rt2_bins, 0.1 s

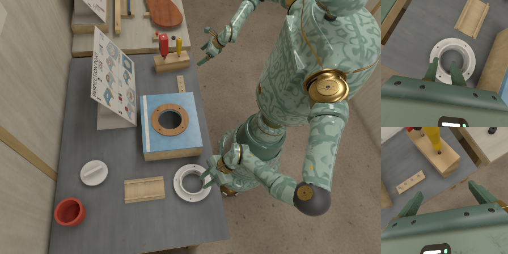R 409 -284 111, 57 -8 -82, -15 -99 0, 110. L 373 410 105, 50 26 -82, 44 -90 -2, 30. Base. Camera 480 723 1091, -3 -50 -87, -100 -6 7

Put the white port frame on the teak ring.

0 128 128 128 128 128 128 0 125 132 127 128 129 129 186 128 128 128
